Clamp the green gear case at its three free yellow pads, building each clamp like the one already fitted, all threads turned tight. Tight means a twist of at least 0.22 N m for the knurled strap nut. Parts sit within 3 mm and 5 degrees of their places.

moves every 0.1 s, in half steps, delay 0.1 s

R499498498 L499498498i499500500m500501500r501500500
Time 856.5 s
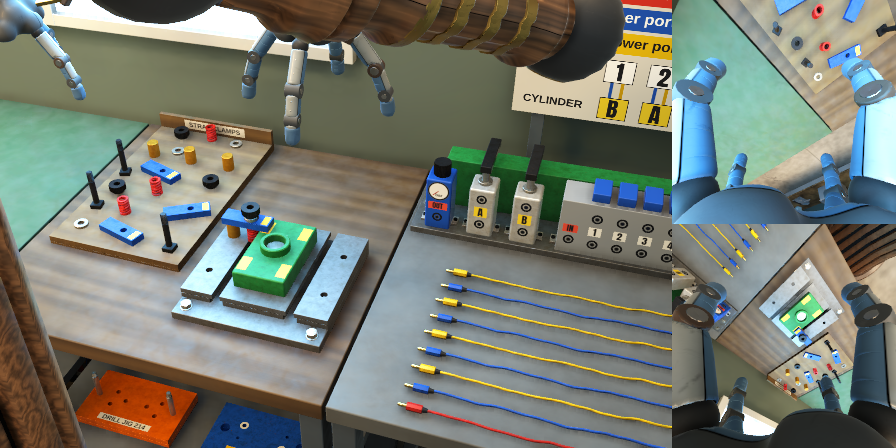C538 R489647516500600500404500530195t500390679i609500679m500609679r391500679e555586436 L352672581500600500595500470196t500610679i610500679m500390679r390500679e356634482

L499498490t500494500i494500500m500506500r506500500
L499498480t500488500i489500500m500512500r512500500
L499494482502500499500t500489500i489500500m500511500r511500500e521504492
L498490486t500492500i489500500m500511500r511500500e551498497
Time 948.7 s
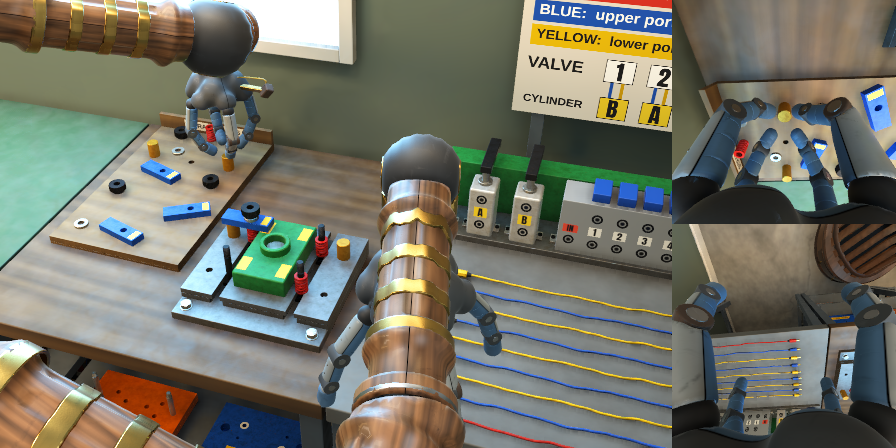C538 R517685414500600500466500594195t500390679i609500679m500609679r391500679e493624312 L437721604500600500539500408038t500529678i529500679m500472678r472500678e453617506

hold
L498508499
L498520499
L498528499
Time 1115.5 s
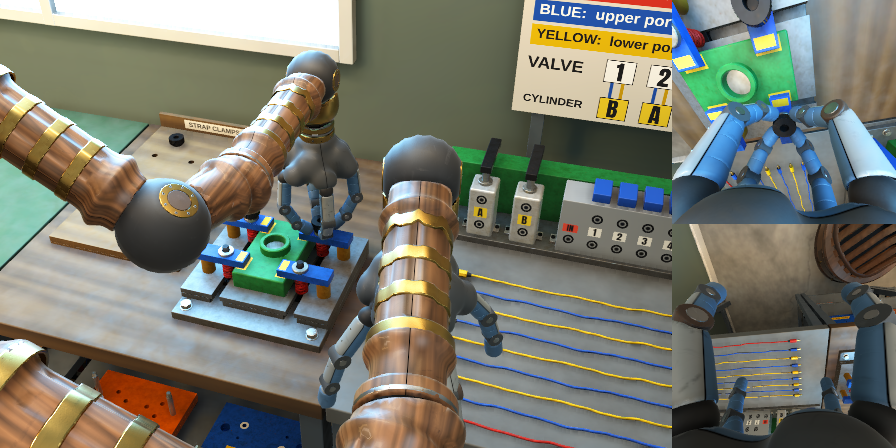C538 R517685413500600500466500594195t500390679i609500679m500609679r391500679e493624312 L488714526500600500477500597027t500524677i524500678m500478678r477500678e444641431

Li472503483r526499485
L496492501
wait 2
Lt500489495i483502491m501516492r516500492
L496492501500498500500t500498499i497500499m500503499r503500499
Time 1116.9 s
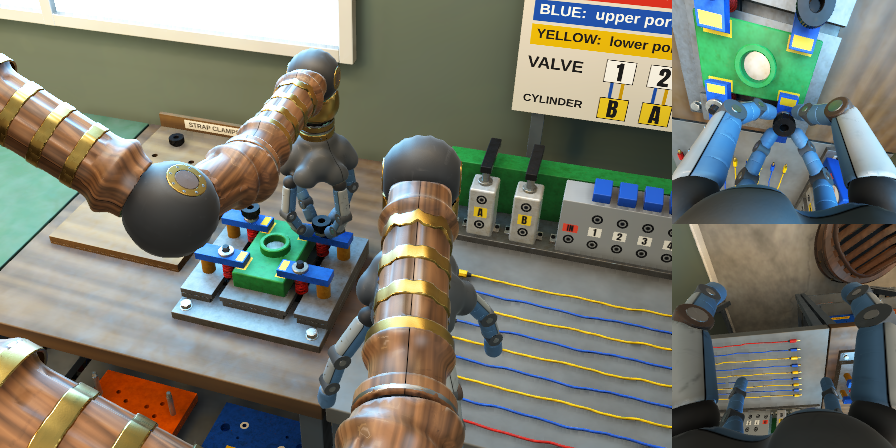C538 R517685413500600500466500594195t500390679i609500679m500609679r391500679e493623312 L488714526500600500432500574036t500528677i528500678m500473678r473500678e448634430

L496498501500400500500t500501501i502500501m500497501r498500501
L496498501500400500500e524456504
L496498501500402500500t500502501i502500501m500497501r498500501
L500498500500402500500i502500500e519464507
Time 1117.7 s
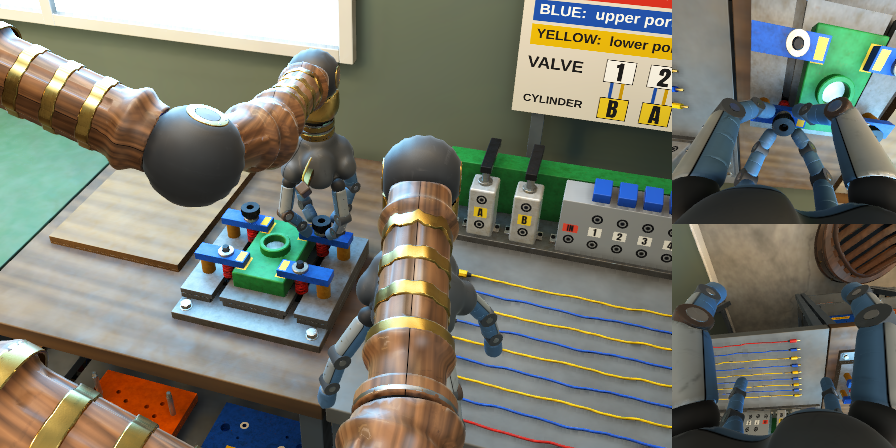C538 R517685413500600500466500594195t500390679i609500679m500609679r391500679e493624312 L488714526500600500423500436041t500530678i531500679m500470679r470500679e457617430

L496498501500402500500
L498498501500404500500e514468513
L496500501499404498500
L498498501499406498500
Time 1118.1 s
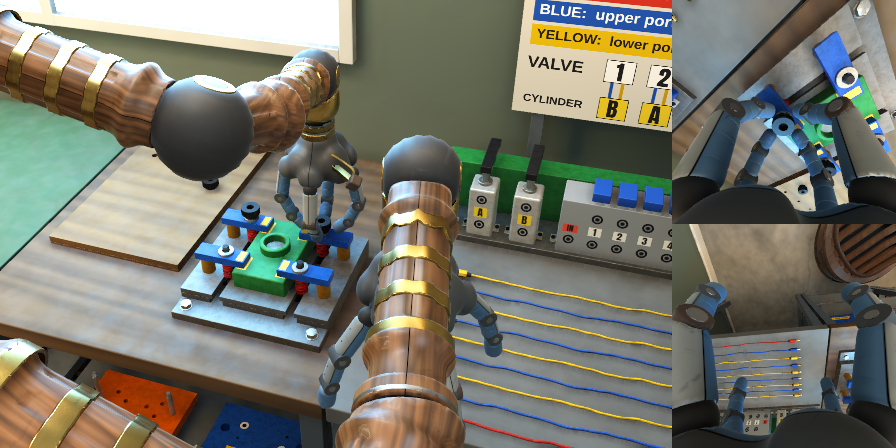C538 R517685413500600500466500594195t500390679i609500679m500609679r391500679e493624312 L488714526500600500487500401041t500531678i531500679m500470679r470500679e459609431

L496498501500406500500e509478512
L498498501500404500500
L499498502500404500500e510476514
L496500501500406500500
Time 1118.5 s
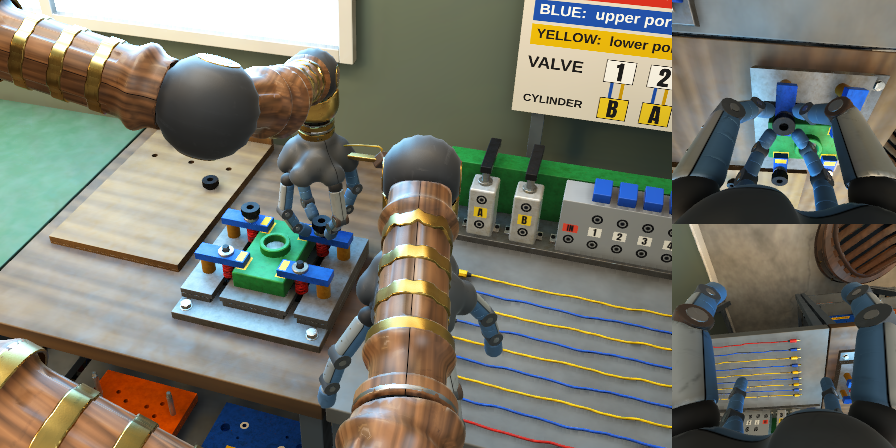C538 R517685413500600500466500594195t500390679i609500679m500609679r391500679e493623312 L488714526500600500556500417042t500531678i531500679m500470679r470500679e461604433

L496498501500406500500e508480514
L496498501500406500500
L499498502500404500500e508480516
L498500501499404498500
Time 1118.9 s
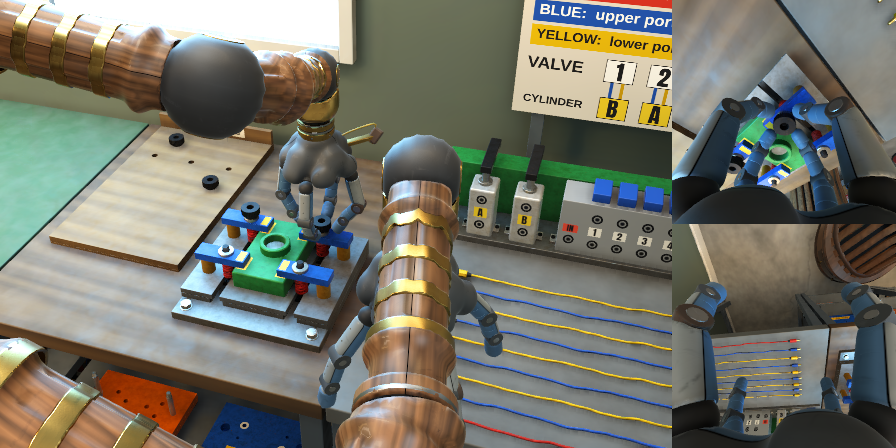C538 R517685413500600500466500594195t500390679i609500679m500609679r391500679e493623312 L487714526500600500597500475042t500531678i531500679m500470679r470500679e463599435

L498498501499406498500
L496498501500406500500e506484515
L498498501500404500500
L498498501500404500500
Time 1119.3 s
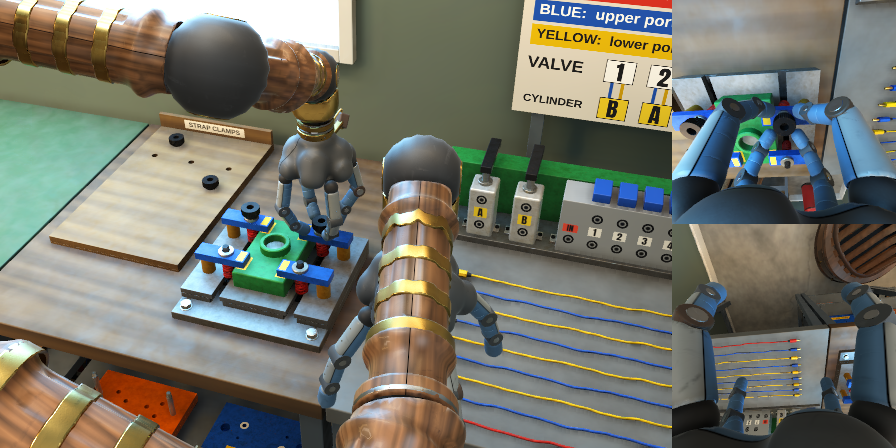C538 R517685413500600500466500594195t500390679i609500679m500609679r391500679e493624312 L488714526501600500589499546042t500531678i531500679m500470679r470500679e464594437

L496498501500406500500e503492510
L496498501500408500500
L498500501500438500500
L498500501500476500500
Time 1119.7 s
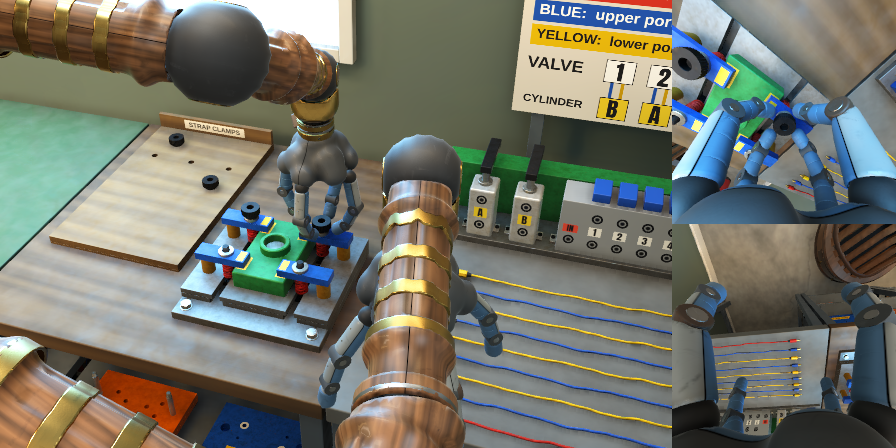C538 R517685413500600500466500594195t500390679i609500679m500609679r391500679e493623312 L487714526500600501539499592042t500531678i531500679m500470679r470500679e465591438

hold
hold
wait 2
L496500501
L498502501
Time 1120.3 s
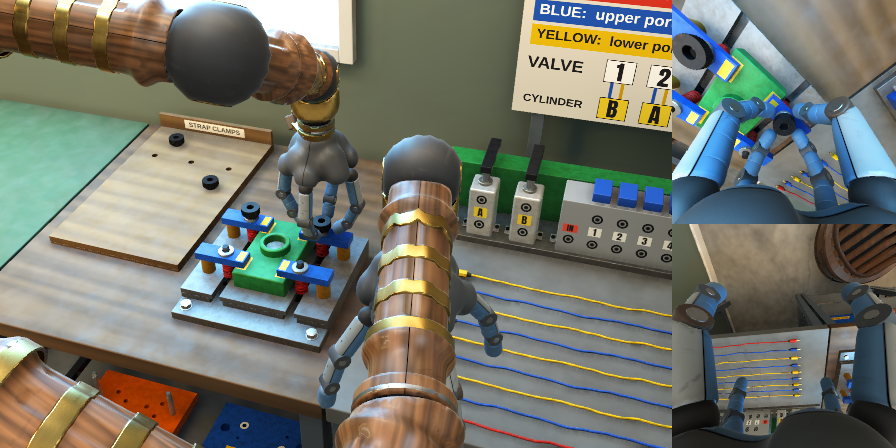C538 R517685413500600500466500594195t500390679i609500679m500609679r391500679e493623312 L488714526500600501535499594042t500531678i531500679m500470679r470500679e465591438

L498502501
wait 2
Lt500496500i496500500m500505500r505500500
L496500501500502500500i495500500
L496500501500504500500t500496501i495500500m500506500r505500500e503500510
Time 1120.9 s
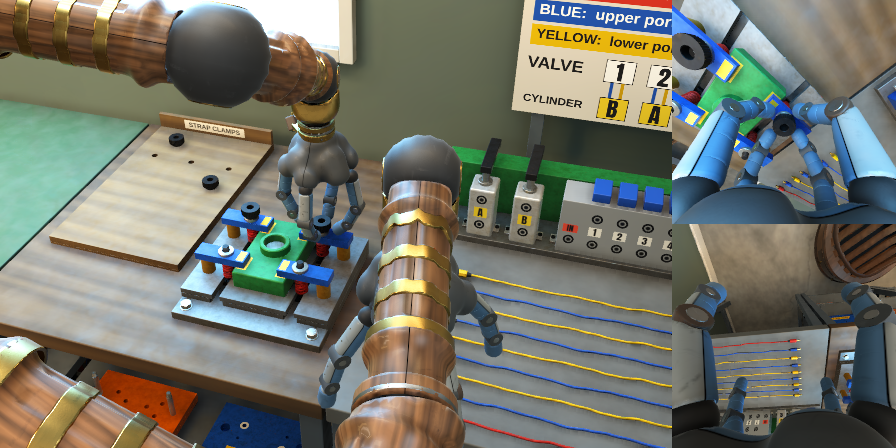C538 R517685413500600500466500594195t500390679i609500679m500609679r391500679e493623312 L488714526500600501535499594040t500530678i530500679m500470679r470500679e465591438

L498498501499506498500t500496501i495500500m500506500r506500500
L498498501499518498500t500495500i495500500m500506500r506500500
L496500501500536500500t500498499i498500499m500503499r503500499
L496500501501558502500t500491495i487501493m500513493r512499493e498516501
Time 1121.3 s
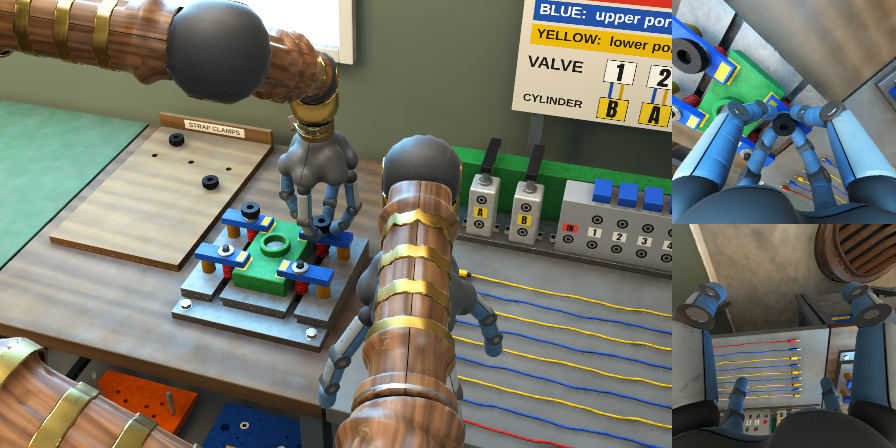C538 R517685413500600500466500594195t500390679i609500679m500609679r391500679e493623312 L488714526501600500542499591031t500525680i526500680m500475680r475501680e465591438

L498500501500576500500t500484491i477501487m500523486r523499486
L498500501500582500500t500479488i471501482m501529481r529499481e498518499
L496498501500584500500i472501483r528498482
L496498501500586500500t500481489m501528483r528498483e498516501
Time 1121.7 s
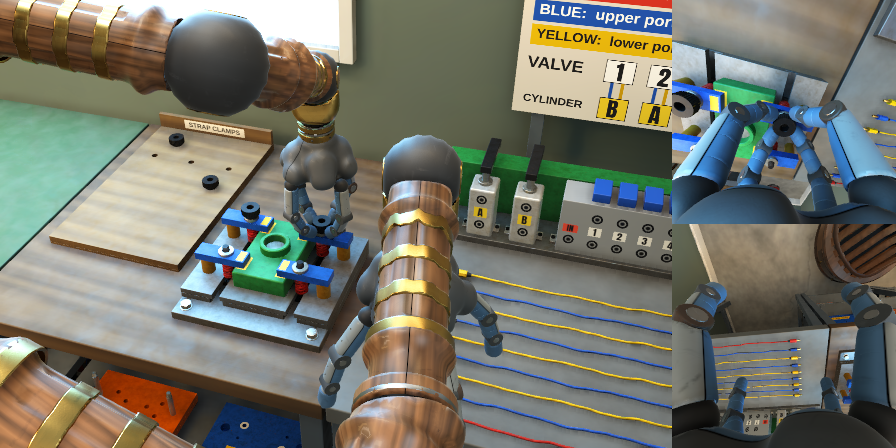C538 R517685413500600500466500594195t500390679i609500679m500609679r391500679e493623312 L488714526500600500582500558027t500524679i524499678m499477679r477501679e464594437

L497498503500584500500
L498496501500584500500
L498496501500578500500e499516502
L496498501500548500500
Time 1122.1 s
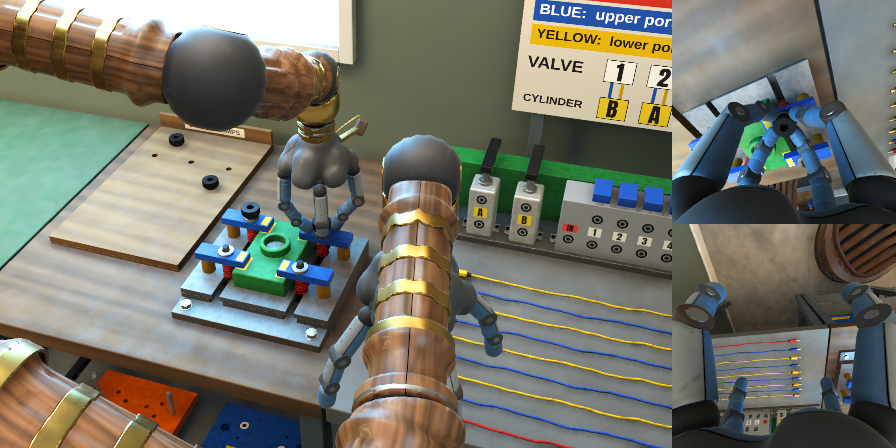C538 R517685413500600500466500594195t500390679i609500679m500609679r391500679e493624312 L488714526500600501600500497027t500524678i524499678m499477679r477501678e463597435

L496498501499518498500
hold
hold
L498498501500498500500
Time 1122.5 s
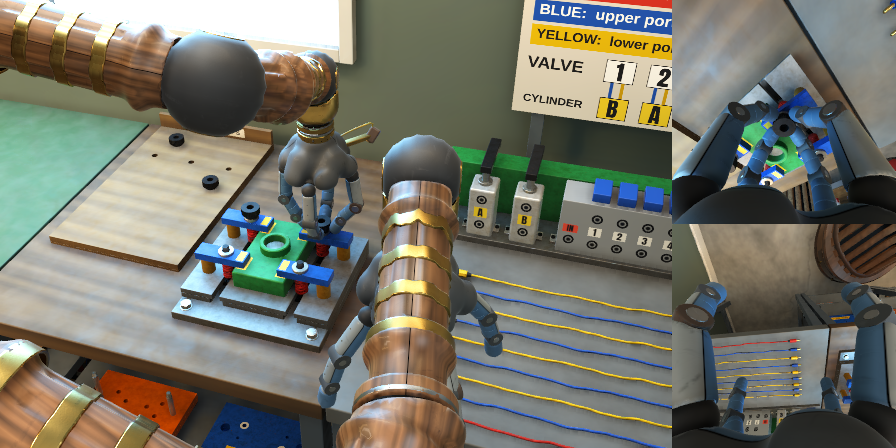C538 R517685413500600500466500594195t500390679i609500679m500609679r391500679e493624312 L487714526501600501597500474027t500524678i524499678m500477679r477501678e463598435

L498500501500494500500
L498500501500482500500
L498498501498472501500i473502483m502528482r527497483
L499492502498478501500
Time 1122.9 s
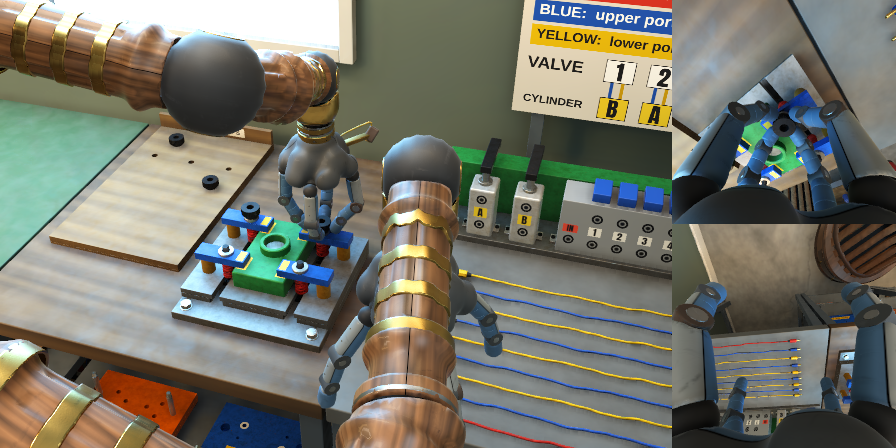C538 R517685413500600500466500594195t500390679i609500679m500609679r391500679e493624312 L487714526500600501598500481027t500524678i524499678m500477679r477501678e463598435

L497486503500494500500
L497486503501520498500
L498486501501542498500
L498486501500550500500e498508501
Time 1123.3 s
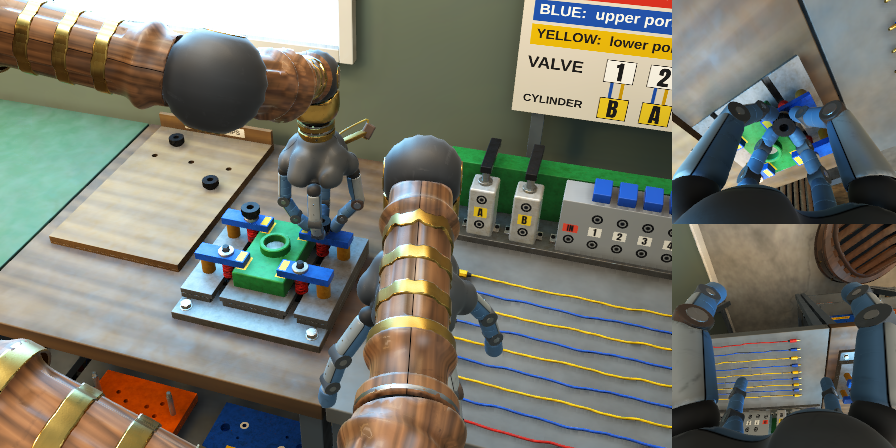C538 R518685413500600500466500594195t500390679i609500679m500609679r391500679e493624312 L488714526500600500599500484027t500524678i524500678m500477679r477500678e463598435

L499486502500550500500e499506502
L499488502500550500500t500481489i472500483m500528482r528500483e499506502
L498488501500550500500e501504504
L498486501500550500500
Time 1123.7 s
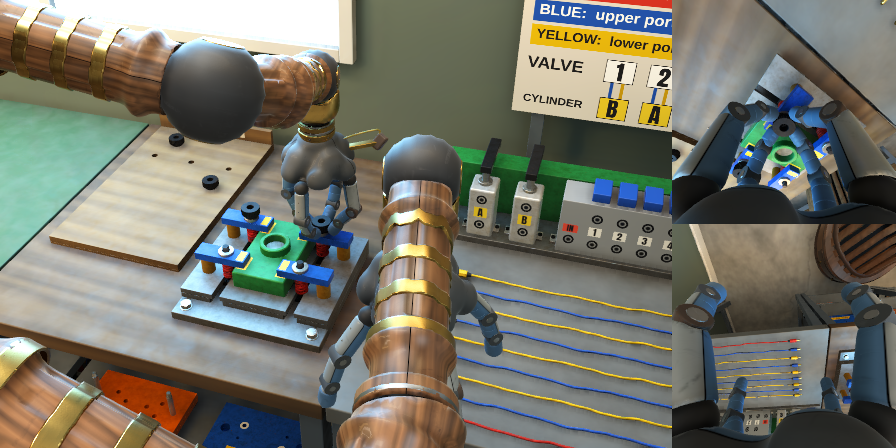C538 R517685413500600500466500594195t500390679i609500679m500609679r391500679e493623312 L487714526500600500586500449027t500524678i524499678m500477679r477501679e463600434

L498486501499550498500
L496488501499550498500
L496486501500550500500
L498486501500550500500e499506502
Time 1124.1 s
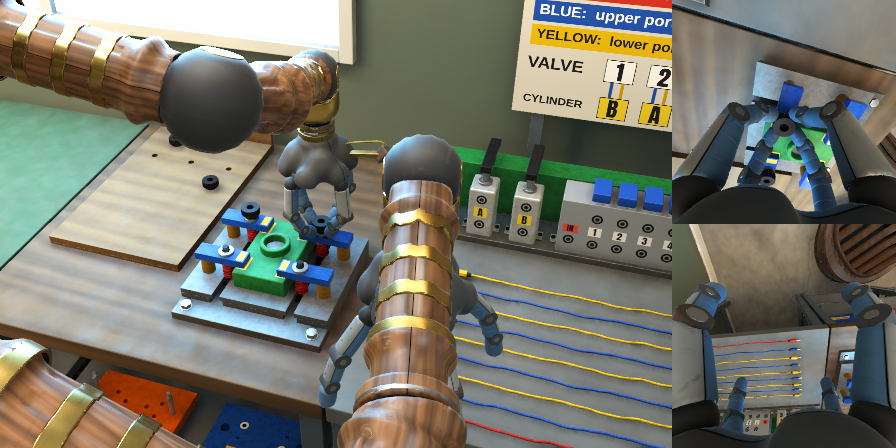C538 R517685413500600500466500594195t500390679i609500679m500609679r391500679e493624312 L487714526500600500560500420027t500524678i523499678m499477679r477501679e462602433

L498488501500550500500
L496488501499550498500
L496486501501550498500
L498486501502550499500e498508499
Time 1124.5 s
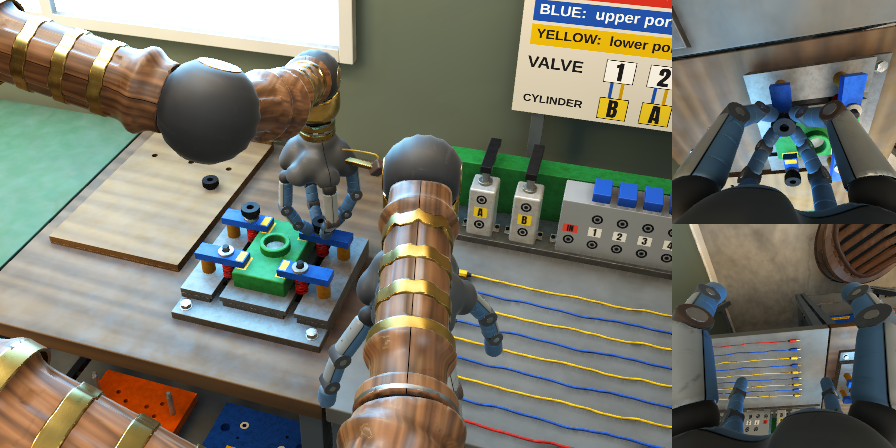C538 R517685413500600500466500594195t500390679i609500679m500609679r391500679e493624312 L488714526500600500526500403027t500524678i523499678m499477679r477501679e461605432

L498486501500550500500
L496486501500550500500
L496486501500550500500
L496486501500550500500e499508502
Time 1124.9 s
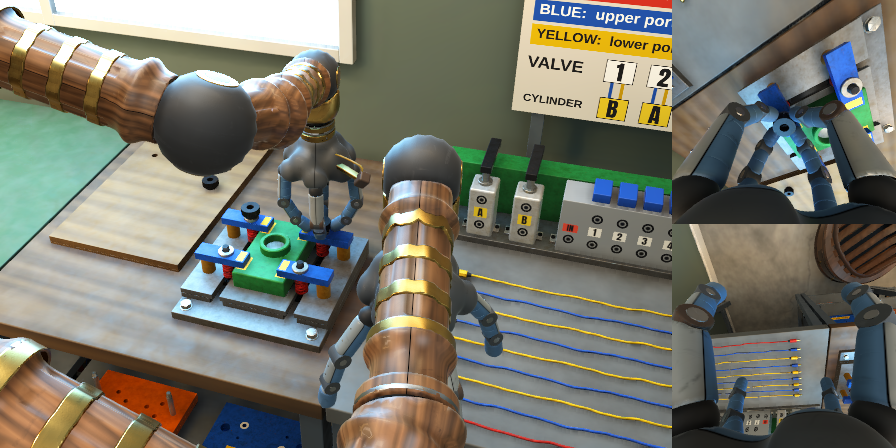C538 R517685413500600500466500594195t500390679i609500679m500609679r391500679e493623312 L488714526500600500488500401027t500524678i523499678m499477679r477501679e460609431

L496486501500552500500e499508502
L496486501499556498500e496514501
L496486501499564498500e494518502
L496486501500568500500e494518502
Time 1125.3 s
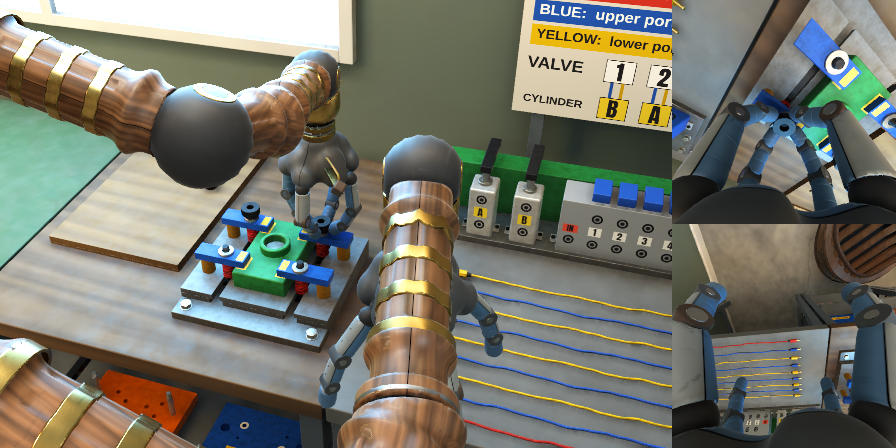C538 R517685413500600500466500594195t500390679i609500679m500609679r391500679e493624312 L488714526500600500450500414027t500524678i523499678m499477679r477502679e458612430

L496486501500568500500e494518502
L496486501500566500500e494518502
L496486501500566500500e492520502
L496486501500568500500e492520502
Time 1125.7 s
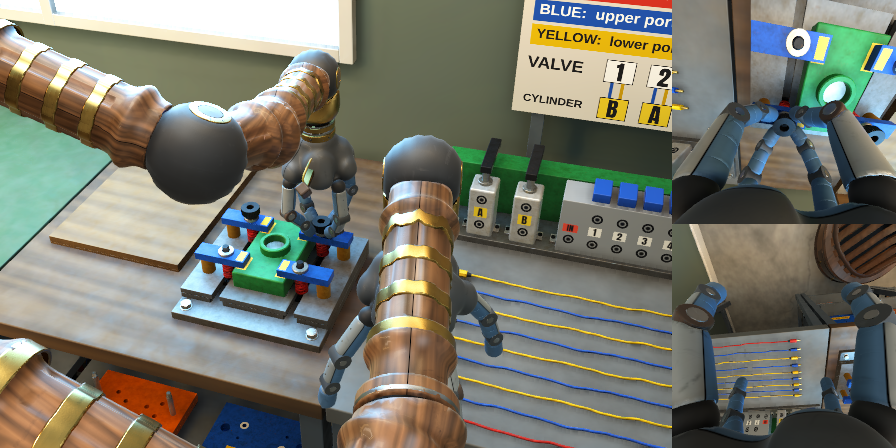C538 R517685413500600500466500594195t500390679i609500679m500609679r391500679e493624312 L488714526500600500414500449027t500524678i523498678m498477679r477502679e457617429

L496488501499566498500e493520504
L496490501499556498500e495516503
L496494501500546500500
L497496503500540500500
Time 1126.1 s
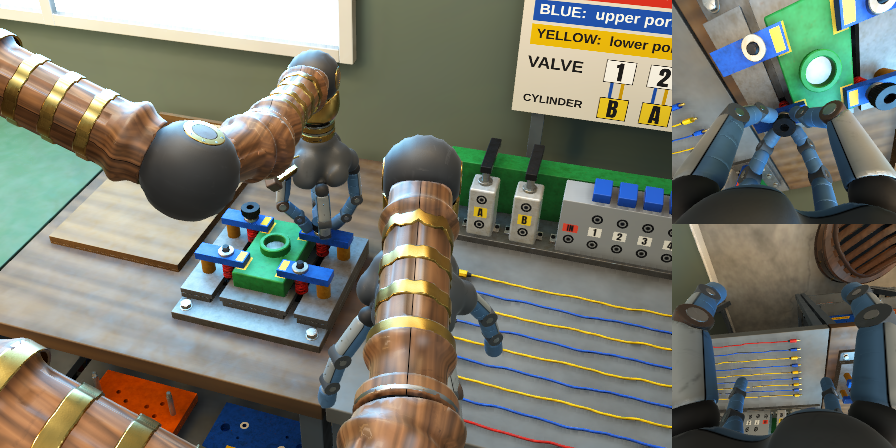C538 R517685413500600500466500594195t500390679i609500679m500609679r391500679e493624312 L488714526500600500400500494027t500524678i523497678m497477679r477503679e454622429

L497500503500538500500
L497500503500538500500i474505484m505528483r528495483
L497500503499536498500e495512505
L497500503499522498500
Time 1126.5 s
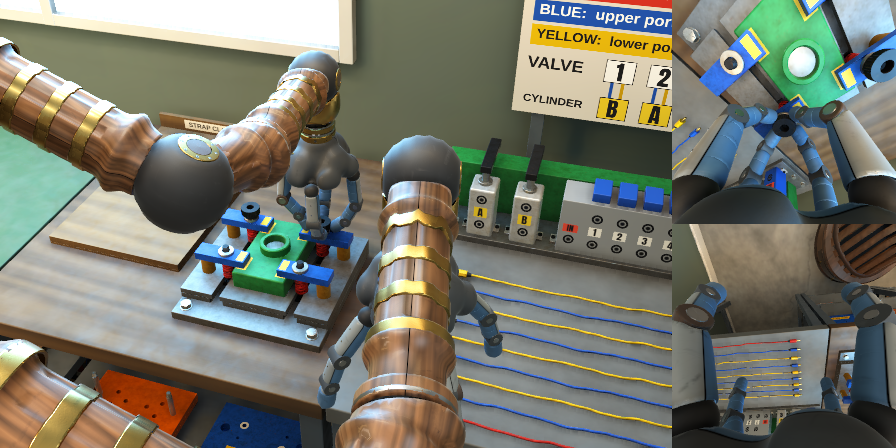C538 R517685413500600500466500594195t500390679i609500679m500609679r391500679e493624312 L488714526500600500403500524027t500524678i523495678m496477678r477504679e452626429

L497500503500508500500i474507484m506528483r528494483
hold
hold
L496500501500534500500t500476485i466508477m507535476r535493476
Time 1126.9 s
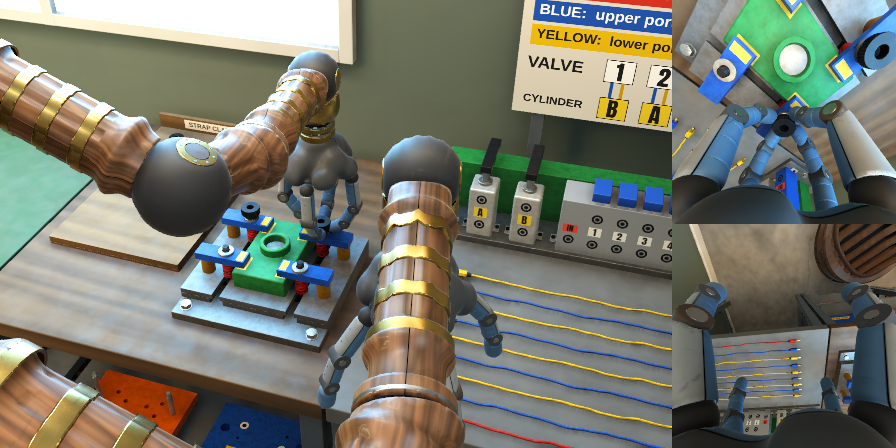C538 R517685413500600500466500594195t500390679i609500679m500609679r391500679e493623312 L488714526500600500406500533027t500524678i523495678m496477678r477504678e452626429

L496500501500562500500t500474484i465508475m507537474r537493474e489526505
L496500501500546500500i464508475
Li464510475m508538473r536492474
L496498501i464512475m509537474r535490475
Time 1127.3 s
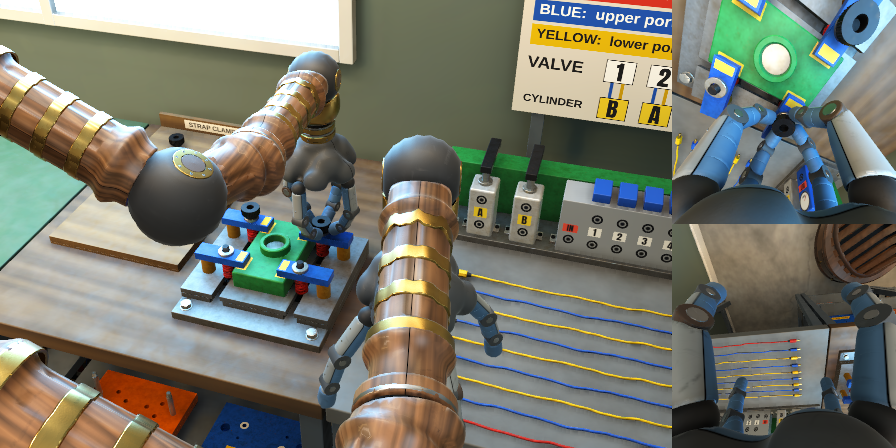C538 R517685413500600500466500594195t500390679i609500679m500609679r391500679e493624312 L488715526500600501419500558026t500523678i523494678m495478678r478506678e450630429

hold
L496498501499508498500i464513475m510537474r535489476
L496498501499544498500
L496498501500576500500i464514475m511537474r535487476e486532508
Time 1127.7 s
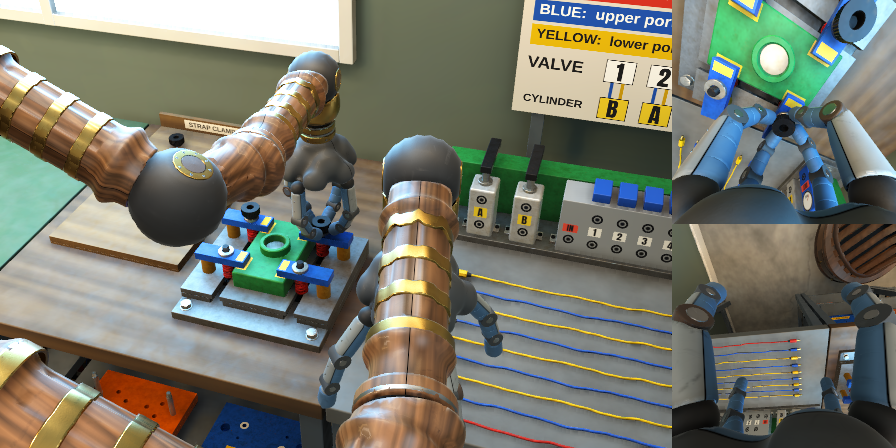C538 R517685413500600500466500594195t500390679i609500679m500609679r391500679e493624312 L488715526500600500420500560026t500523678i523493678m494478678r478506678e450630429

L496498501500558500500
Li464516474m512537473r535486475
L496498501500506500500
Li464517474m513537473r535485475
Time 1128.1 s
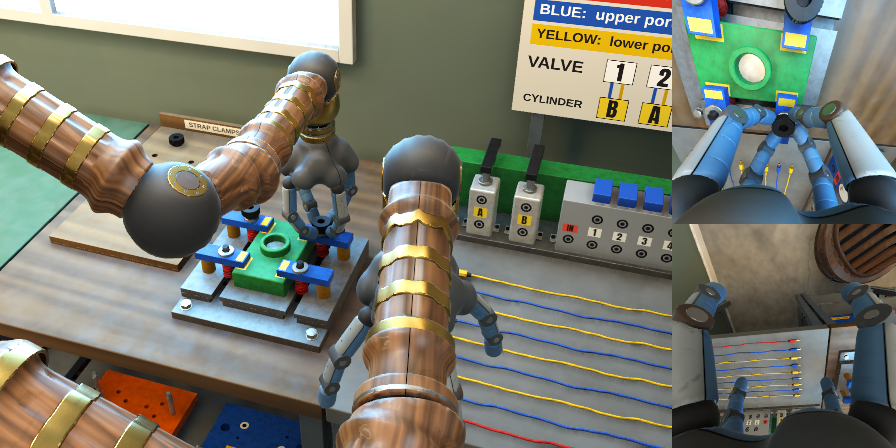C538 R517685413500600500466500594195t500390679i609500679m500609679r391500679e493624312 L488715526500600500446500584026t500523678i523493678m494478678r479506678e448635430

L496498501500506500500
L496498501500524500500i464518474m514537474r534484476
L496498501499542498500
L496498501499532498500i464520474m515537474r534483476
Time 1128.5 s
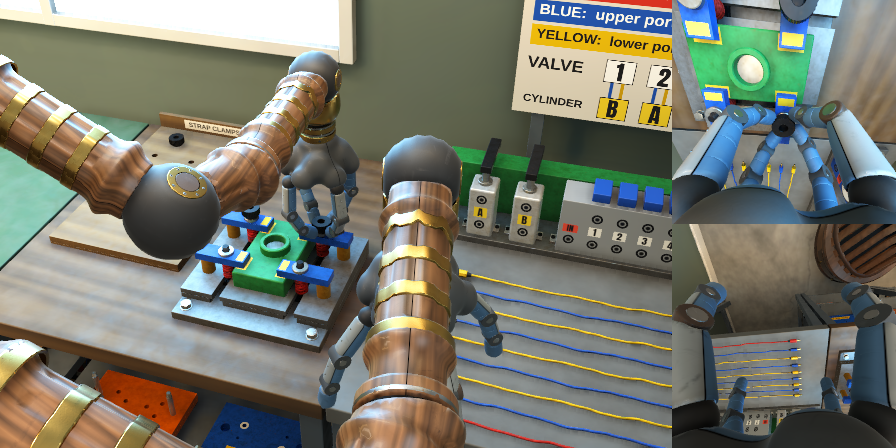C538 R517685413500600500466500594195t500390679i609500679m500609679r391500679e493624312 L488715526500600500452500588026t500523678i523493678m494478678r479506678e447636430

L496498501500514500500
Li464521474r534481476
hold
Lt499480489i469515480m509531480r529488482
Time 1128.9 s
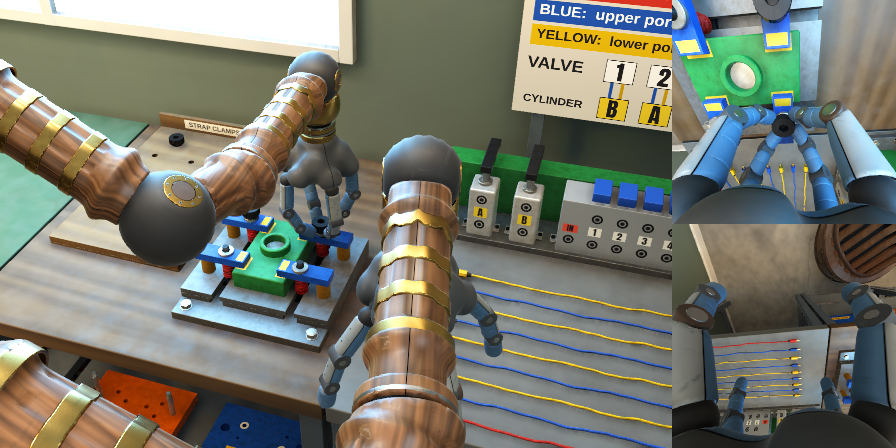C538 R517685413500600500466500594195t500390679i609500679m500609679r391500679e493624312 L488715526500600500464500593026t500523678i523493678m494478678r479506678e446638430

Lt500493496i489504495m504511495r510496495
Lt500501500i501500500m500499500r499500500
Lt500501500m501499500
Lt500502500i502501500m501499500r499499500
Lt500502500i502501500m502499500r499499500
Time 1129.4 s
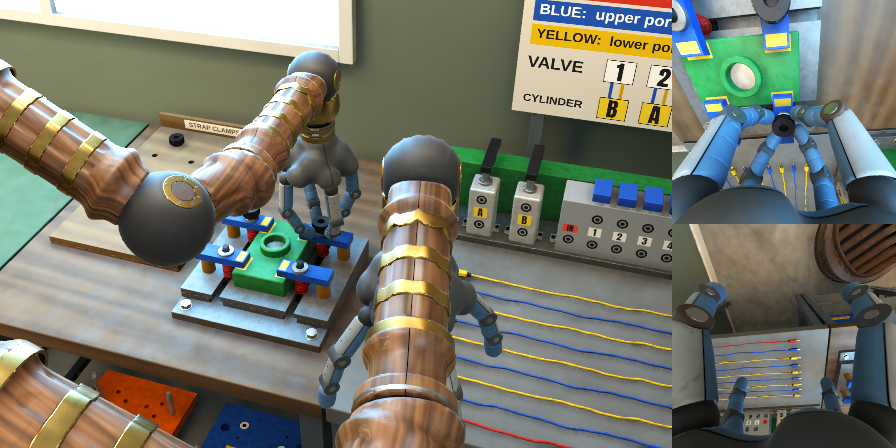C538 R517685413500600500466500594195t500390679i609500679m500609679r391500679e493624312 L488714526500600500465500594030t500525678i525492678m492476679r476507678e446638430

Lt500504499i504501499m502497499r497499499
Lt500502500i503501500m502497499r496499499
Lt500501500m501497499r497499499
Li501502500m501497500r497498500
